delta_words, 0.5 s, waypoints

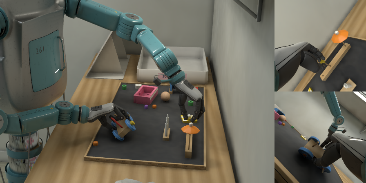R -49 740 1532, 69 72 10, 71 -70 10, 26, tips 15 20 124, 15 77 125, 6 45 63. L 197 687 1491, 0 100 0, -92 0 38, 11, tips 15 -32 124, 24 -57 125, 7 -59 125. Base. Camera 791, 0 37 93, 100 -1 0

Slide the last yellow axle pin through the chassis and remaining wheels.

R down 3 near 1 tipaway 0 close 15t502517497i502478495m500500500 L up 13 close 11t501494499i499503499m499504499 B500500500
